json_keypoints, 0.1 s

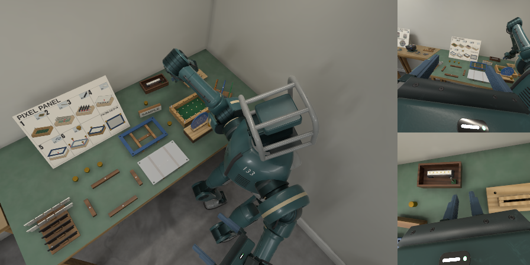R 115 -678 97, 21 -55 -81, -93 -36 0, 26. L 356 198 394, 42 -90 -7, -90 -41 -13, 110. Base. Camera 495 281 1157, -28 -45 -85, -91 41 8
{"right": {"points": [90.3, -611.9, 193.9, 136.5, -669.5, 96.6, 93.9, -685.8, 96.7]}, "left": {"points": [304.9, 306.6, 402.0, 297.2, 171.4, 384.9, 414.3, 225.0, 402.3]}, "base": [0.0, 0.0, 0.000]}

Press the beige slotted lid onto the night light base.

{"right": {"points": [87.1, -604.8, 194.6, 123.6, -668.4, 96.9, 78.9, -677.6, 96.8]}, "left": {"points": [305.0, 306.6, 401.9, 297.2, 171.5, 384.8, 414.4, 225.0, 402.2]}}
